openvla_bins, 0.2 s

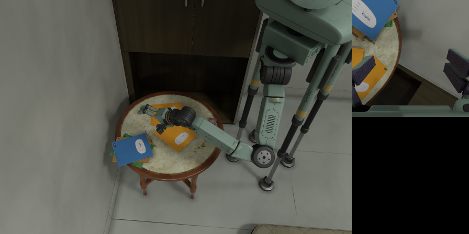R -130 7 1508, -71 3 71, -58 -60 -56, 120. Base. Camera 1933, 0 -62 -79

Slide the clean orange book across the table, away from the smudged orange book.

156 148 181 105 175 91 255 128 128 128
